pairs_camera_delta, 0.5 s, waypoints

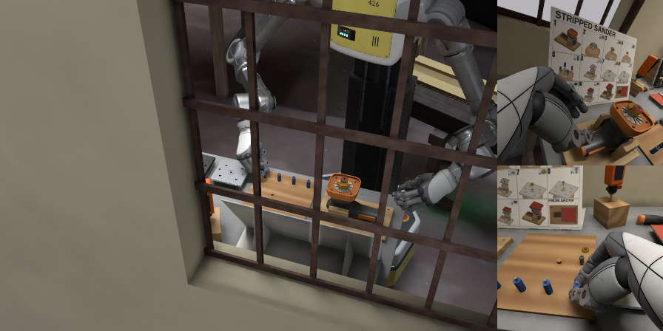R 51 18 1962, 54 79 30, -51 59 -62, 0, tips 17 40 134, 17 63 135, 7 47 76, -11 43 67. L 435 75 1696, -68 16 71, 51 -59 62, 27, tips 15 -29 134, 24 -72 136, 6 -72 135, -11 -73 131. Base. Camera 1358, -4 -74 -67

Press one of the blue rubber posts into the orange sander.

R: position x=+1 y=-8 z=-10 rotation rx=+0.0 ry=+0.2 rz=+0.2 thumb thumb_x=+1 thumb_y=+10 thumb_z=-3 index index_x=+1 index_y=-9 index_z=-3 middle middle_x=+0 middle_y=+0 middle_z=-4 ring ring_x=+0 ring_y=+1 ring_z=-4 | L: position x=+0 y=+0 z=+0 grip=+1 thumb thumb_x=+0 thumb_y=+0 thumb_z=+0 index index_x=+0 index_y=-1 index_z=+0 middle middle_x=+0 middle_y=+0 middle_z=+0 | base forward=+0 left=+0 turn_left=+0.0
